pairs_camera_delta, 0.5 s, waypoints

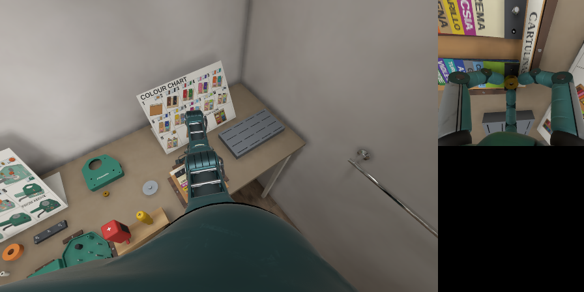R -86 68 904, -2 45 89, -12 -89 45, 27, tips 0 -23 136, 19 11 136, -19 11 136. Base. Head 9 57. Camera 831, 0 -54 -84

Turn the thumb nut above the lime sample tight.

position x=-3 y=+0 z=+0 rotation rx=-0.1 ry=-35.3 rz=-55.9 grip=+1 thumb thumb_x=+0 thumb_y=+1 thumb_z=+0 index index_x=+0 index_y=+0 index_z=+0 middle middle_x=+0 middle_y=+0 middle_z=+0 | base forward=+0 left=+0 turn_left=+0.0 | head pan=-0.2 tilt=+0.0
